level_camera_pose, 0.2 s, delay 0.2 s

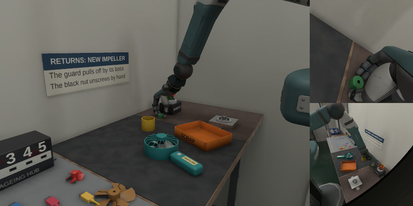R 31 289 906, 0 100 0, -61 0 79, 35, tips 15 22 124, 21 72 125, 4 72 125. Camera 1111, 0 25 97, 100 -1 0
R508572476500600500439500579035t500500500i500500500m500500500

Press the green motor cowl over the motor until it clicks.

R508572477500600500439500579025t500505500i500495500m500495500
